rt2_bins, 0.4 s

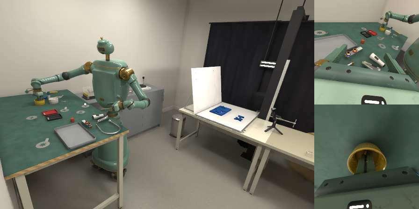R 427 -570 16, -1 0 -100, -9 -100 0, 4. L 377 271 163, 35 -91 -23, -93 -36 5, 110. Base. Camera 1279 1145 663, -85 -40 -35, -45 89 8

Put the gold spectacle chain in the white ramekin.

0 127 128 137 118 113 127 255 128 128 128 128 128 128 0 128 128 128
